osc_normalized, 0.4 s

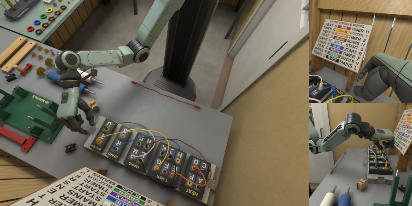R 766 -56 220, 21 51 -84, 91 21 36, 12, tips 20 34 148, 20 78 150, 8 52 89, -14 49 80. Base. Camera 789 249 852, -36 -19 -91, -50 86 2

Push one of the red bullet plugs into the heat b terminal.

[-0.345, 0.270, 0.032, -0.086, -0.323, 0.310, 0.79, 0.000, 0.000, 0.000, 0.000, 0.000, 0.000, 0.000, 0.000, 0.000, 0.000, 0.000, 0.000, 0.000, 0.000, 0.000]
